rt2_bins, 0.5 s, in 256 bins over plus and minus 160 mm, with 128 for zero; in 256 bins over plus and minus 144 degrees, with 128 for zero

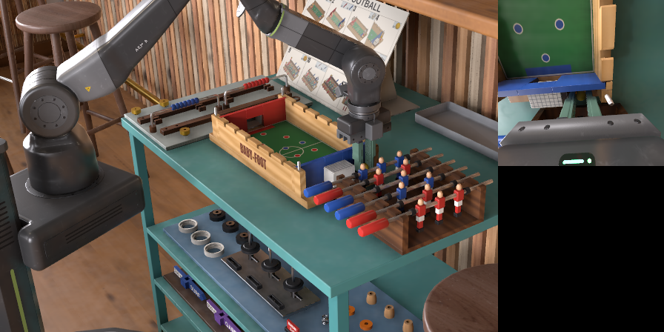R 507 -465 51, 0 0 -100, 94 -33 0, 19. Base. Camera -849 -1341 897, 66 59 -46, 64 -77 -7

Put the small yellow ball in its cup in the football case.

0 128 128 123 128 128 128 221 128 128 128
